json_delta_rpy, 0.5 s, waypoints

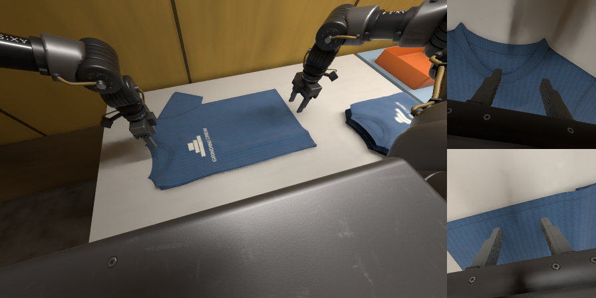R 515 -457 877, -2 0 -100, -100 0 2, 61. L 496 161 876, -3 0 -100, 100 0 -3, 61. Base. Head -15 60. Camera 115 -17 1351, 48 -13 -87, -26 -97 0

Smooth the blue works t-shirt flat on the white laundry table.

{"right": {"position": {"x": 83.9, "y": 4.6, "z": -31.3}, "rotation": {"roll": -0.2, "pitch": -1.0, "yaw": 0.0}}, "left": {"position": {"x": 82.0, "y": 1.4, "z": -30.9}, "rotation": {"roll": 0.0, "pitch": -1.2, "yaw": 0.1}}}
